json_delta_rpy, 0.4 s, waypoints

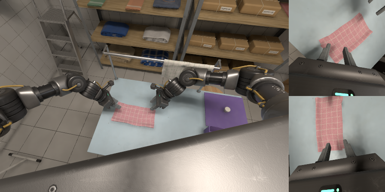R 445 -133 87, 6 51 -86, 97 -24 -8, 41. L 494 72 88, -3 -47 -88, -93 -30 20, 41. Base. Head -12 60. Camera 115 -14 796, 49 -10 -87, -21 -98 0

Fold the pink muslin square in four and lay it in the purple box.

{"right": {"position": {"x": 9.7, "y": 27.4, "z": 0.3}, "rotation": {"roll": -6.5, "pitch": -3.0, "yaw": 28.3}}, "left": {"position": {"x": -37.8, "y": -15.4, "z": -0.2}, "rotation": {"roll": 5.9, "pitch": -0.4, "yaw": 16.5}}, "head": {"pan": -0.1, "tilt": -0.1}}
